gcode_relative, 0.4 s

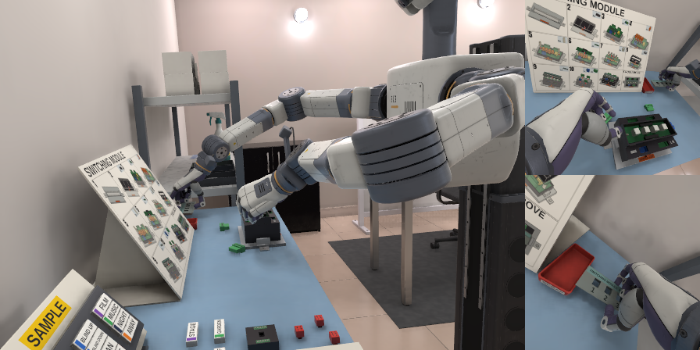R 675 -381 29, 0 -1 -100, 100 0 0, 25, tips 16 19 107, 16 75 108, 7 44 69, -10 40 61, -21 40 54. L 487 -44 106, -1 -75 -67, -99 -7 9, 11, tips 14 -29 125, 15 -65 125, 7 -44 74, -10 -41 66, -21 -40 59. Base. Camera 560 860 351, -11 -98 -18, -99 12 -6

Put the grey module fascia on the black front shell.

T1 G91 G1 X-53.3 Y60.1 Z48.1 A0.4 B0.3 C0.0 S10.4
T1 M100 (middle) 0.0 0.0 -4.4
T1 M100 (ring) 0.2 0.9 -4.1
T1 M100 (little) -1.1 0.9 -2.5
T2 G91 G1 X0.0 Y0.0 Z0.0 A0.0 B0.0 C0.0 S10.5
